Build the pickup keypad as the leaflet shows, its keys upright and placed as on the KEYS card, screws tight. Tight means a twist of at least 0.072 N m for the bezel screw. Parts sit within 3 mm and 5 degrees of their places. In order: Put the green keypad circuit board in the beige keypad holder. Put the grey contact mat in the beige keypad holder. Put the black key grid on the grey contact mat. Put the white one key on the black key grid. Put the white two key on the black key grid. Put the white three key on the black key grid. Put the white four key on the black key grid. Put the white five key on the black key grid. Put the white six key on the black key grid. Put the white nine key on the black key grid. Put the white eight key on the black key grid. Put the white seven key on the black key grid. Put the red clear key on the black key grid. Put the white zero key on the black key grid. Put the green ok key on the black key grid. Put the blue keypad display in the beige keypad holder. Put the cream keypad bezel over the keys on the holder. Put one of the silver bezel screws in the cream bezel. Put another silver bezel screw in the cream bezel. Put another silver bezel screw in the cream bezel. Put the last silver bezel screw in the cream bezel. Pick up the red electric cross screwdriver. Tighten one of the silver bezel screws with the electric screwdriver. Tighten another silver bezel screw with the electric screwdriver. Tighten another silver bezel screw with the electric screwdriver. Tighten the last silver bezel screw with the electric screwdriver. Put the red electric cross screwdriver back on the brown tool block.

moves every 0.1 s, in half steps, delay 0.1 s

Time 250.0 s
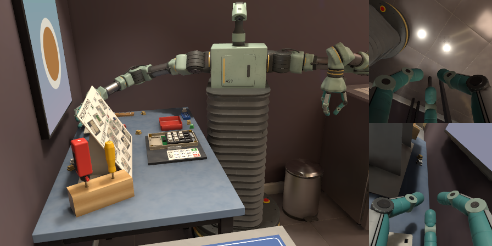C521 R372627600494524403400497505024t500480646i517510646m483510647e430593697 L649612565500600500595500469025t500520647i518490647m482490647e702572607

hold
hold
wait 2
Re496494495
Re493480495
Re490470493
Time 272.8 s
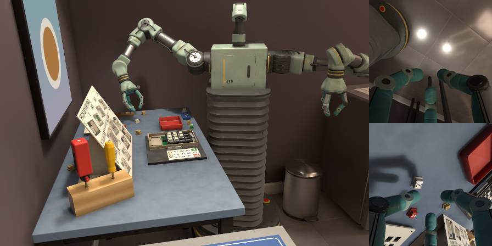C521 R429626647531587461549450429037t500474646i522513646m477514646e447528709 L649612565500600500595500469025t500520647i518490647m482490647e702574606

R501492503502486511500
hold
hold
hold
R517494483503500502500t500503500i498499500m502498500
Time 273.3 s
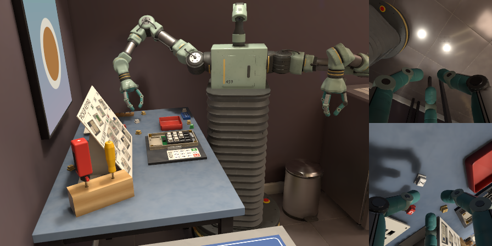C521 R429625648529589464556454431037t500474646i522513646m477514646e448527708 L649612565500600500595500469025t500520647i518490647m482490647e702574606

R533492462507500507500t500503499i496497499m504497499
R557486432514498512500t500502500i498499500m502499500
R571484411516498516500t500504499i495497498m505497498
R583480397519498518500t500509497i489494495m511494495
R588480393519498518500t500501500i498499500m502499500
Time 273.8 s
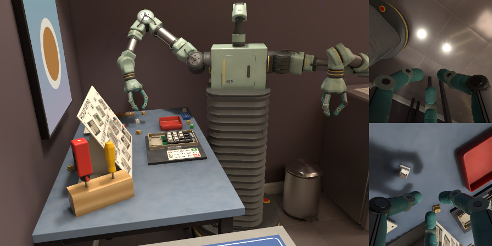C521 R437624636523593471560463428027t500478646i518511645m481511645e447519698 L649612565500600500595500469025t500520647i518490647m482490647e702574606

R588480393519498518500t500497501i504502502m496502502
R590480394519498515500t500495502e546428310
R591478400519496515500e558442328
R595472408517496514500e549464373
R599458423515494513500e534480426
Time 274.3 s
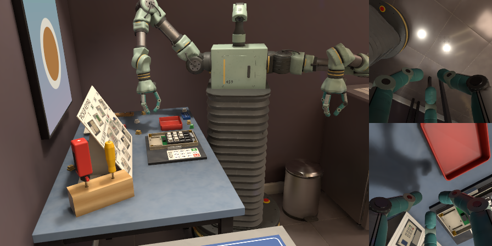C521 R455620614511598487565483426030t500477646i520511646m480511646e453502661 L650612565500600500595500469025t500520647i518490647m482490647e702574606

R602442439513492514500e520488470
R602424468509490511500e509492511
R598412495504488508500e498498542
R590404521501486503500e481508577
R578404539498486499500e466522591 Le498494499
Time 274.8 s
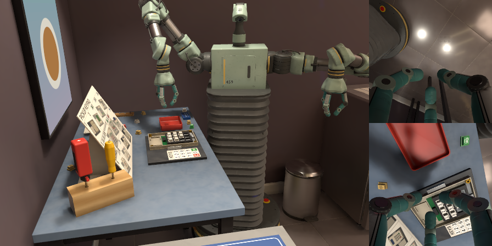C521 R476607605503600495570494429030t500477646i520511646m480512646e459498654 L650612565500600500595500469025t500520647i518490647m482490647e702574607

R552428538498488496500e470524572
Re478518539
R508486510
hold
R500498500
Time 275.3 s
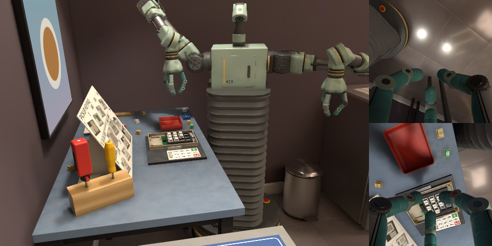C521 R485596610505600494575493434030t500477646i520511646m480512646e455501667 L650612565500600500595500469025t500520647i518490647m482490647e702573607

R499498502500500500500
hold
hold
hold
hold
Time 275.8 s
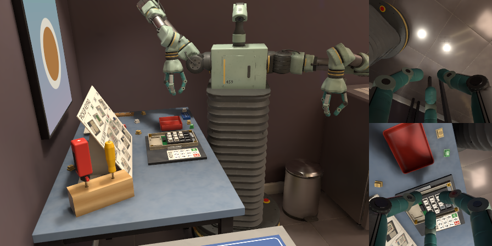C521 R485596610505600495575493434030t500477646i520511646m480512646e455501667 L650612565500600500595500469025t500520647i518490647m482490647e702573607

hold
R498500503
hold
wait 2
R499496502
R499488502e498492496 L499488502e499492497
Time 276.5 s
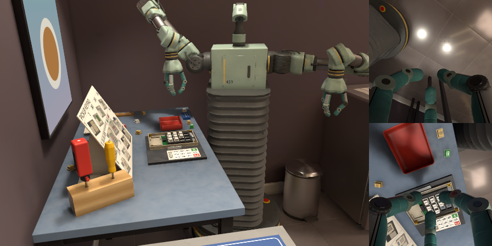C521 R485596610505600495575493434030t500477646i520511646m480512646e455501667 L650612565500600500595500469025t500520647i518490647m482490647e702573607

R499472502e498478496 L499472502e499476497
R499454502e498460496 L499454502e498458496
R498442503e499448497 L499442502e499446497
R498440503e501442496 L498440503e499444497
R499450504e500446490 L498448503e498448499
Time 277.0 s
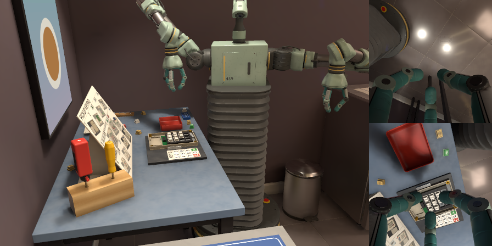C521 R485590610505600495575493434030t500477646i520511646m480512646e454496668 L650606565500600500595500469025t500520647i518490647m482490647e702567607

R499468502e500462490 L499466502e498464499
Re500482490
L501494503
hold
R501496503
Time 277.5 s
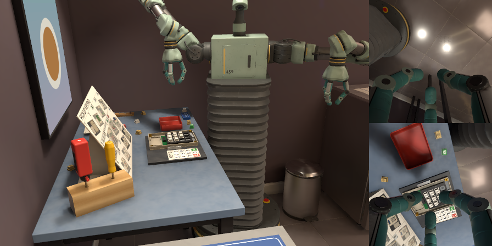C521 R485583610505600495575493434030t500477646i520511646m480512646e454489667 L650600565500600500595500469025t500520647i518490647m482490647e702560607

hold
hold
B500501499
B501504493
B504508483
